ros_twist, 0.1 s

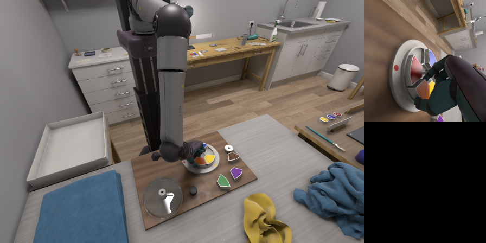R 496 -7 51, 28 35 -89, -78 62 0, 22, tips 15 21 124, 15 71 125, 6 45 63, -10 42 56, -22 42 51. Base. Camera 849 -267 638, -68 36 -64, 50 87 -3

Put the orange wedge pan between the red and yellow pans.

twist: {linear: {x: -0.002, y: -0.001, z: -0.014}, angular: {x: 0.00, y: 0.00, z: 0.00}}
gripper: {position: 0.007}
thumb: {thumb_x: 0.000, thumb_y: 0.000, thumb_z: 0.000}
index: {index_x: 0.000, index_y: 0.000, index_z: 0.000}
middle: {middle_x: 0.000, middle_y: 0.000, middle_z: 0.000}
ring: {ring_x: 0.000, ring_y: 0.000, ring_z: 0.000}
little: {little_x: 0.000, little_y: 0.000, little_z: 0.000}
cmd_vel: {linear: {x: 0.000, y: 0.000}, angular: {z: 0.00}}
